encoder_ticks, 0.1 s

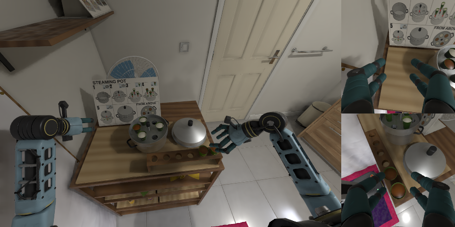R joints -9 40 18 124 -104 91 -132, 413 -271 182, 31 54 -78, 87 -50 0, 52, tips 19 -34 131, 19 34 131, -19 34 131, -19 -34 131. L joints 19 17 2 119 16 -94 97, 558 291 234, 67 1 -74, 1 -100 0, 51, tips 18 34 131, 19 -34 131, -19 -34 131, -19 34 131. Torso joints 802. Base. Camera 134 -16 652, 71 -13 -69, -18 -98 0
1949,2505,2257,3458,864,3078,545,52,19,-34,131,19,34,131,-19,34,131,-19,-34,131,2260,2246,2065,3399,2232,974,3154,51,18,34,131,19,-34,131,-19,-34,131,-19,34,131,802,0,0,2048

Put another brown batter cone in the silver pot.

1927,2496,2245,3448,844,3053,521,52,19,-34,131,19,34,131,-19,34,131,-19,-34,131,2261,2246,2065,3399,2232,974,3154,52,18,34,131,19,-34,131,-19,-34,131,-19,34,131,802,0,0,2048
